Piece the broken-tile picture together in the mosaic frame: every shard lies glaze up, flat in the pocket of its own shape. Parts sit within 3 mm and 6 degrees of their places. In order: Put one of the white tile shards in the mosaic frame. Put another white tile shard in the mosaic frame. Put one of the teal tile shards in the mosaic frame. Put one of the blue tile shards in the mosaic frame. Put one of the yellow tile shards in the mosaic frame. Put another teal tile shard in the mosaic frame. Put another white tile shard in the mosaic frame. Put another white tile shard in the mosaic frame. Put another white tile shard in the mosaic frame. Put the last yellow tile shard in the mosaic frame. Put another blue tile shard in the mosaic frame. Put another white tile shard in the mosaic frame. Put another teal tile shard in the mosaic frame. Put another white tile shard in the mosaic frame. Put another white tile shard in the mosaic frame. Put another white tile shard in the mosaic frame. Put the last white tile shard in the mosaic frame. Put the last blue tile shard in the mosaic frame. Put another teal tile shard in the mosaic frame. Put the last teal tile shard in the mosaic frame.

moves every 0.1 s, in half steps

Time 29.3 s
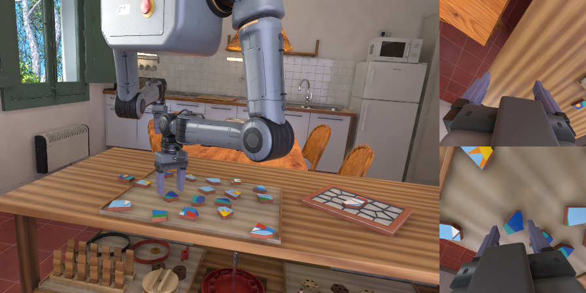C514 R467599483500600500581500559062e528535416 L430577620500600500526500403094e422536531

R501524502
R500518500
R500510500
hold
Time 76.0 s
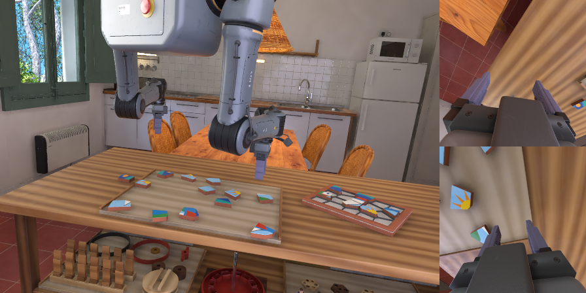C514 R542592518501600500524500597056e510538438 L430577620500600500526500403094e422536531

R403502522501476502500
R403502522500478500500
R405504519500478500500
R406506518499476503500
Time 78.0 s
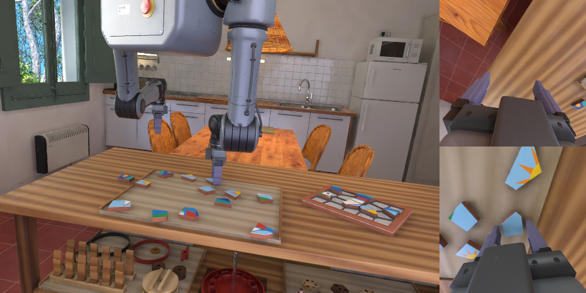C514 R504602526500600500489500599056e515538441 L430577620500600500526500403094e422536530

R502500499500500500482
hold
R500500500
hold
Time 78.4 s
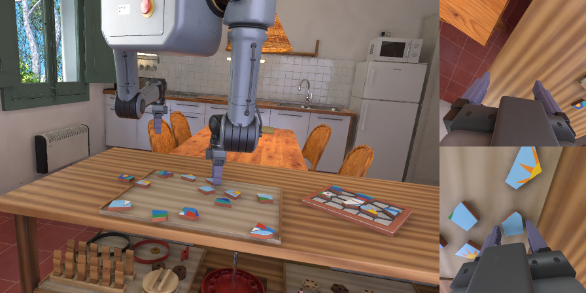C514 R504602526500600500489500599048e515538440 L430577620500600500526500403094e422536531

hold
hold
R500498500
R500486500500500500496
R502474499
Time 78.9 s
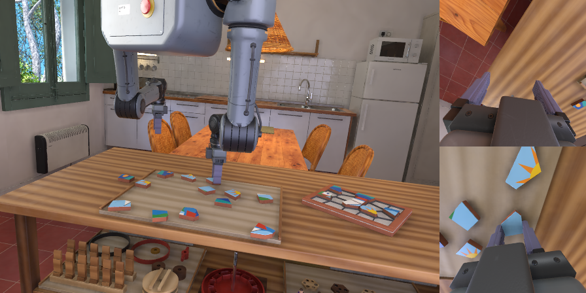C514 R505601526500600500489500599041e514538440 L430577620500600500526500403094e422536531

R505468496500508500500
R514466492500516500500
R527472488500526500500
R539478485500534500500
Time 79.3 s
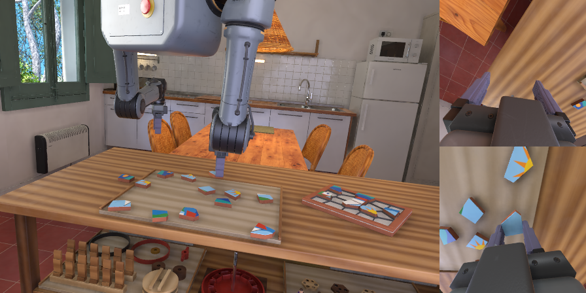C514 R508594524500600500501500600041e509538438 L430577620500600500526500403094e422536531

R550486479499538498500
R557492474499538498500
R561496470500538500500
R562498472500538500500
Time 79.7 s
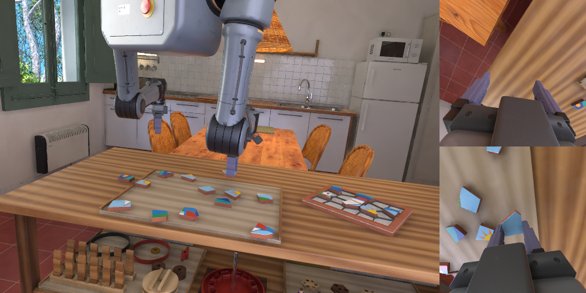C514 R520592519500600500529500596041e507538433 L430577620500600500526500403094e422536531

R560500473500536500500
R560500473499536498500
R560500473499538498500
R562500472500538500500
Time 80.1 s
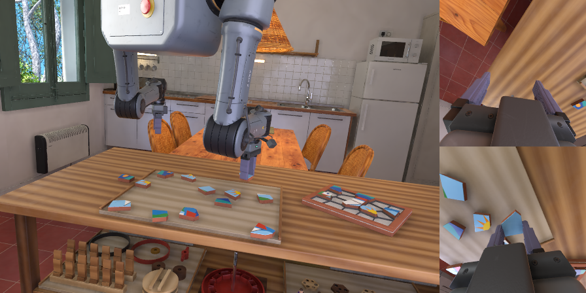C514 R532592514500600500552500585041e507538429 L430577620500600500526500403094e422536531

R561500475500538500500
R560500473500536500500
R560500473499536498500
R560500473499538498500
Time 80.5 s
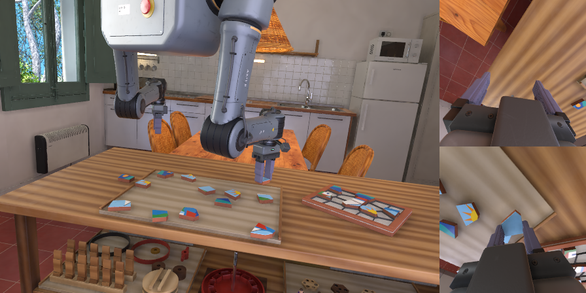C514 R547592507500600500577500564041e506538428 L430577620500600500526500403094e422536531

R561500475500538500500
R561500475500536500500
R560500473500536500500
R562500472499538498500
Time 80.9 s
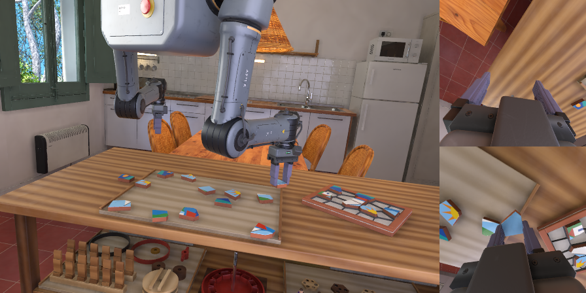C514 R561592501499600500592500539041e506538430 L430577620500600500526500403094e422536530

R560498473499538498500
R560498473500538500500
R560500473500538500500
R560500473500536500500
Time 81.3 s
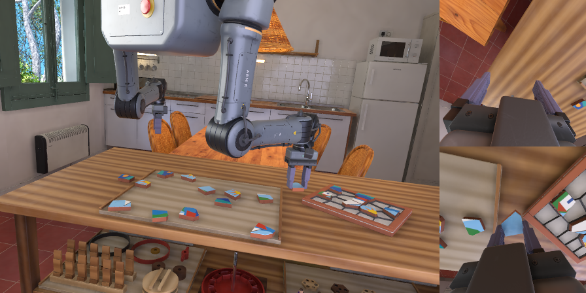C514 R573592496499600500599501514041e510538433 L430577620500600500526500403094e422536530

R562500472499536498500
R561500475499538498500
R560498473500538500500
R560498473500538500500
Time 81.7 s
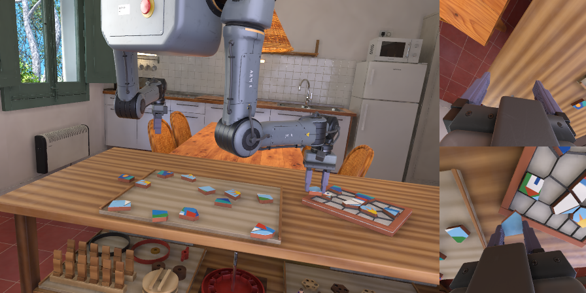C514 R586592490500600500599500486041e515538436 L430577620500600500526500403094e422536530

R560500473500536500500
R562502472500536500500
R560504473499538498500
R560506473499538498500
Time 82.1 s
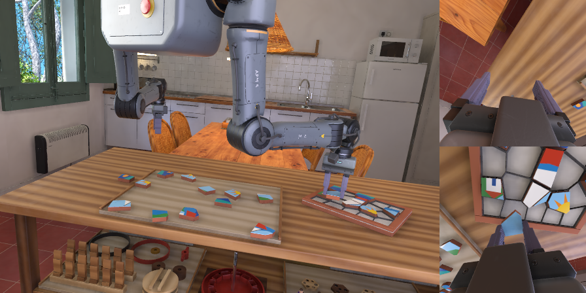C514 R600592484499600500591501458041e523538439 L430577620500600500526500403094e422536530

R555508475500536500500
R546508480500536500500
R533508485500532500500
R522508490500524500500
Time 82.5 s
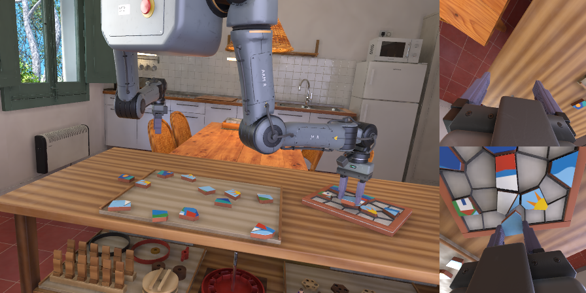C514 R612594479500600501574501432041e530536440 L430577620500600500526500403094e422536530

R511504496499512498500
hold
hold
R497512499500502500500
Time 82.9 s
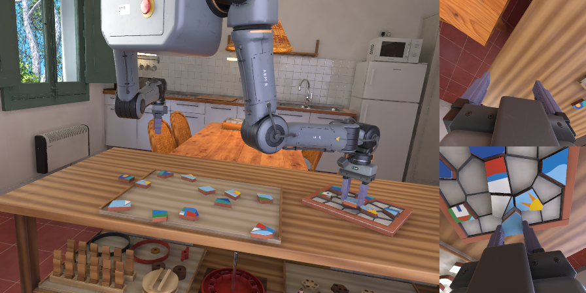C514 R613595478500600500570500428041e531536440 L430577620500600500526500403094e422536530

R497522499
R499524498
R500522500
R501514502
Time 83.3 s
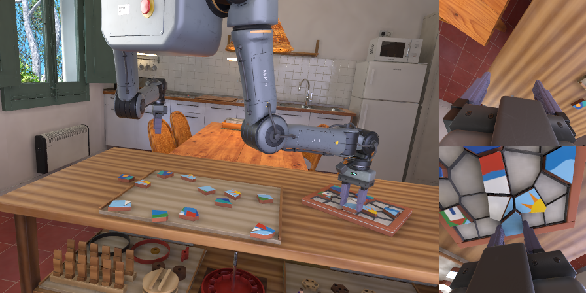C514 R613600478500600500569500428041e531536440 L430577620500600500526500403094e422536531

R500508500500500500510
R500502500500500500506
hold
hold
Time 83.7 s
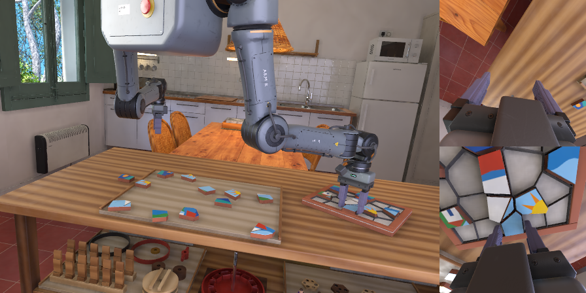C514 R613601478500600500569500428050e531536440 L430577620500600500526500403094e422536531

R500498500
R500488500
R498478501500498500514
R490472502500492500500
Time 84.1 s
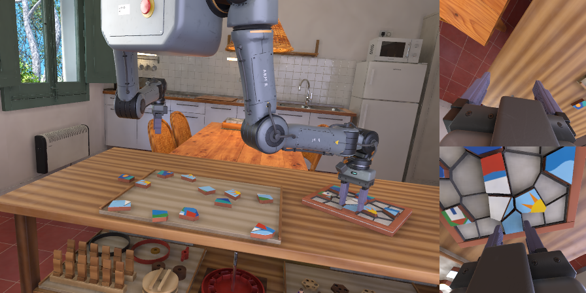C514 R613598478500600500570500428047e531536440 L430577620500600500526500403094e422536531

R476472505500486500500
R454476509500476500500
R434482512500468500500
R416488517499464503500
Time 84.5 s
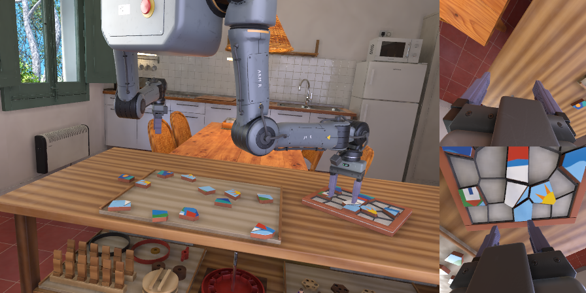C514 R604593480501600500581500441061e523538438 L430577620500600500526500403094e422536531

R405494519499464503500
R401498520500464500500
R399500521500466500500
R399502521501466502500
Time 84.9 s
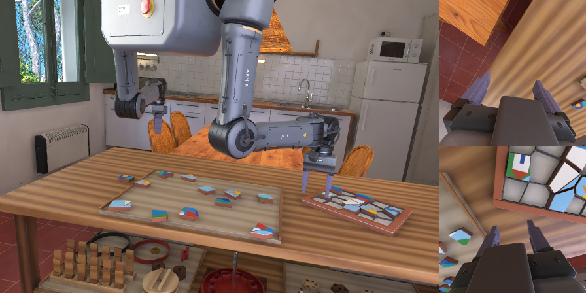C514 R582592484500600500594499466061e509538430 L430577620500600500526500403094e422536531

R402502522501464502500
R402504522500464500500e466492449
R403506520500466500500e478490446
R410510517501466502500
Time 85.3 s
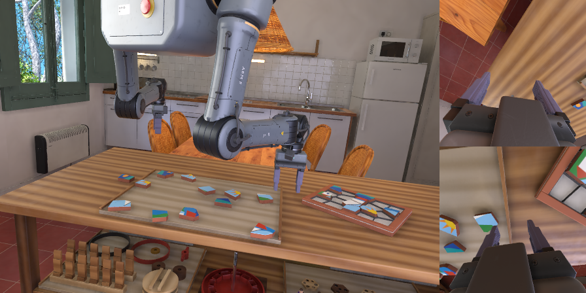C514 R562592488501600500599499489061e502536419 L430577620500600500526500403094e422536531

R425510516501466502500
R445508512500470500500
R464508507500476500500
R484506504
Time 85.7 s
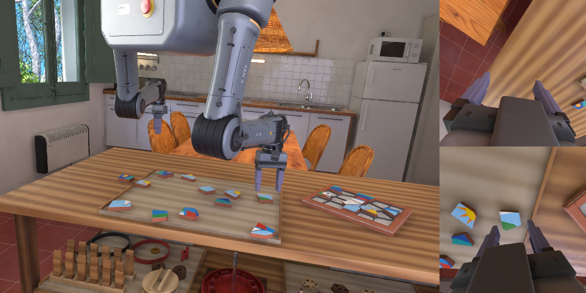C514 R547595491501600500599499515061e501535413 L430577620500600500526500403094e422536531

hold
R500500500
hold
R500502500
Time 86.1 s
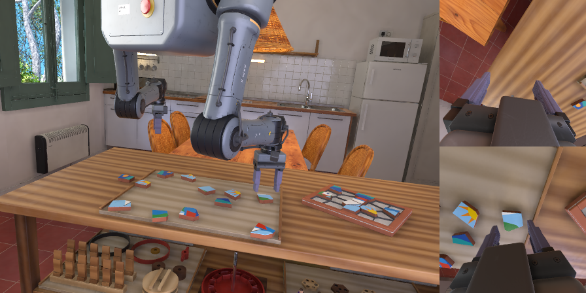C514 R546595491500600500599500516061e501535413 L430577620500600500526500403094e422536530

R501514502500498500500
R501526502
R502528499
R502526499
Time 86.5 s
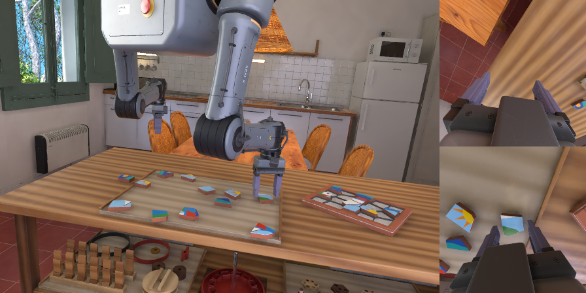C514 R546600491500600500599500517061e502535413 L430577620500600500526500403094e422536530

R500518500
R500508500
R500502500
R500502500500500500482
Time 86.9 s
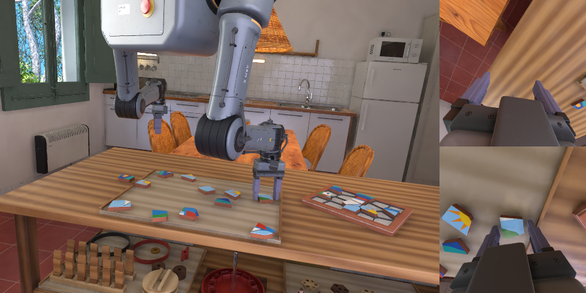C514 R546602491500600500599500517061e503535413 L430577620500600500526500403094e422536530

hold
hold
hold
hold
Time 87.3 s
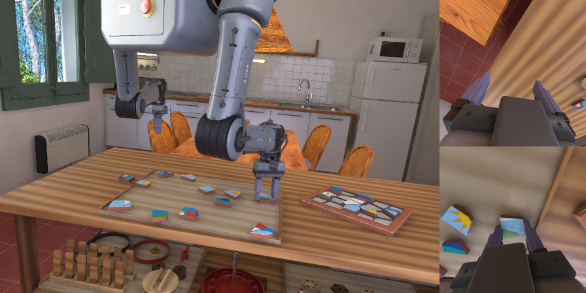C514 R546602492500600500599500517047e503535413 L430577620500600500526500403094e422536530

hold
R500496500
R500486500
R500474500500502500500
R504468500500508500500
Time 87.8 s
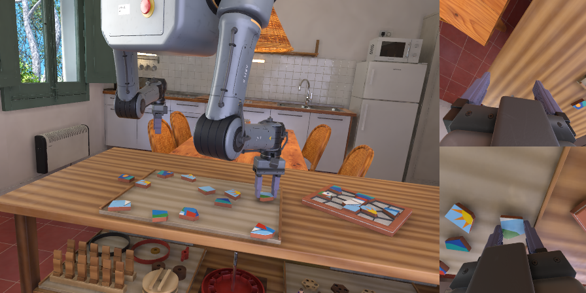C514 R546600491500600500599500517047e502535413 L430577620500600500526500403094e422536530

R509466501500516500500
R516470503500526500500
R523478504500534500500
R532486505500538500500
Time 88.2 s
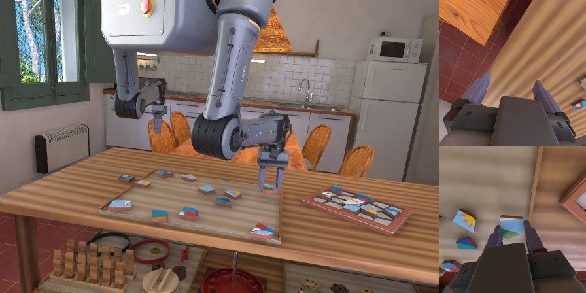C514 R550593492500600500600500497047e501535415 L430577620500600500526500403094e422536530

R536492504500538500500
R536496504500536500500
R536500504500536500500
R538500505500538500500
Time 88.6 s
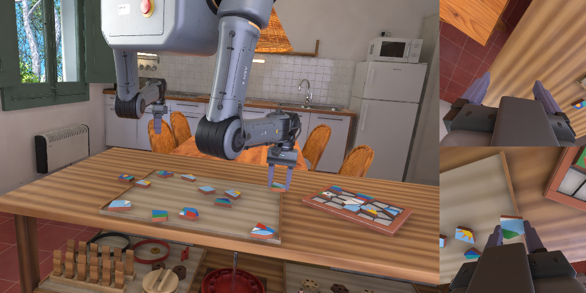C514 R556592493500600500596500473047e504537420 L430577620500600500526500403094e422536530

R538500505500538500500
R537500503499538498500
R536500504499536498500
R536498506500536500500
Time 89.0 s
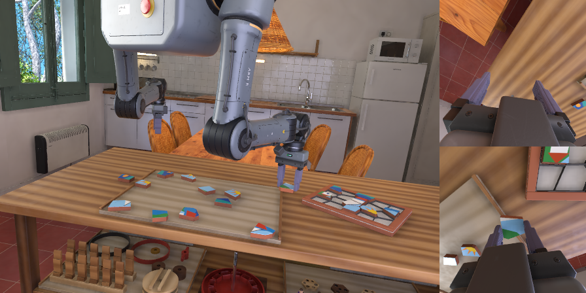C514 R566592494500600500582500443047e508538424 L430577620500600500526500403094e422536530

R538498505500538500500
R538500505500538500500
R537500503500536500500
R536500504500536500500
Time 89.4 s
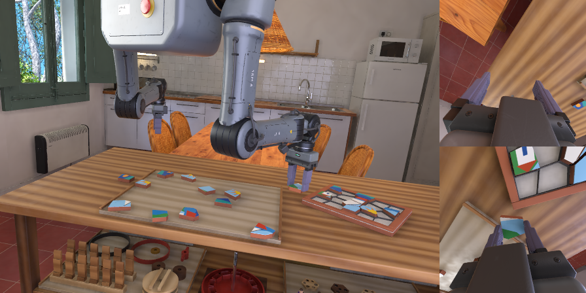C514 R574592495500600500562500422047e512538429 L430577620500600500526500403094e422536530

R536500504500536500500
R537500503499538498500
R538498505499538498500
R536498506500536500500
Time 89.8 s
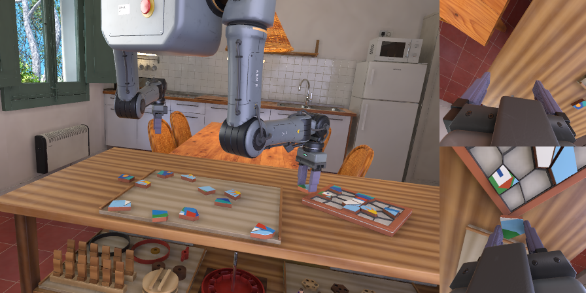C514 R582592496500600500537500407047e518538433 L430577620500600500526500403094e422536530

R536500506500536500500
R536500504500538500500
R537500503500538500500
R537500503500536500500
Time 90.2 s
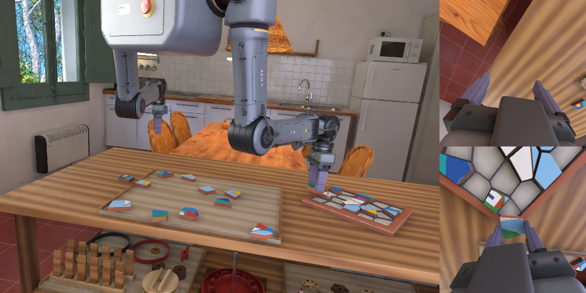C514 R589592497500600500513500401047e523537438 L430577620500600500526500403094e422536530

R536498506500536500500
R536498506499538498500
R537500503499538498500
R537500503500536500500
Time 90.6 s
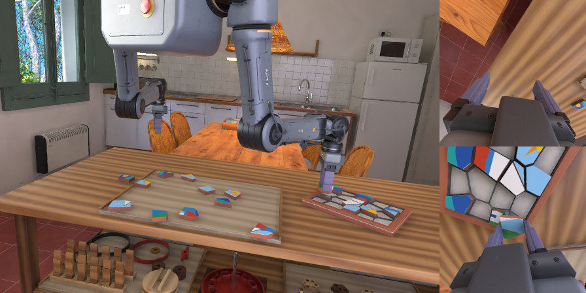C514 R599592498500600500480500402047e529536443 L430577620500600500526500403094e422536530

R536500504500536500500
R536504506500536500500
R536506504500538500500
R532506505502538499500
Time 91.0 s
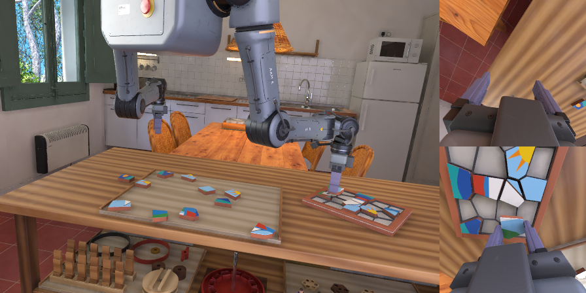C514 R606593499500600500457500410047e535534448 L430577620500600500526500403094e422536530

R527508505499536498500
R520510503499530498500
R515508501500522500500
R506504500500512500500
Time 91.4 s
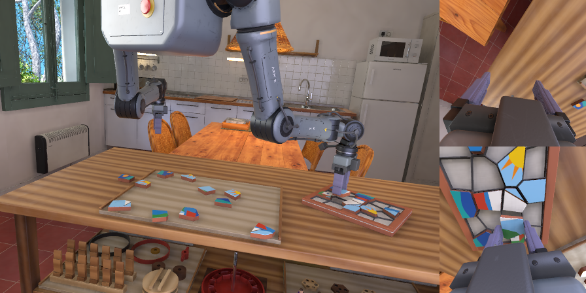C514 R611595499500600500434500425047e538532453 L430577620500600500526500403094e422536530

hold
R499500498500500500500
R500500500
R500502500
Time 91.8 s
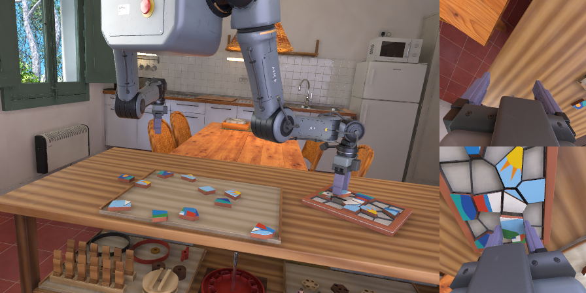C514 R612595499500600500433500426047e538532453 L430577620500600500526500403094e422536530

R498512501500502500500
R498522501
R498524501500502500500
R498520501
